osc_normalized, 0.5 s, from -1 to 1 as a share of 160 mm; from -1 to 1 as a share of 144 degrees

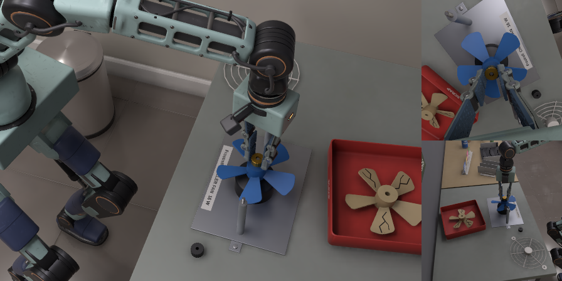R 598 115 120, 0 0 -100, -100 4 0, 24. Base. Camera 822 -453 1018, -29 50 -82, 86 51 0

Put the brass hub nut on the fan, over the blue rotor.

[0.000, 0.003, -0.002, -0.001, 0.001, -0.445, 0.79, 0.000, 0.000, 0.000]
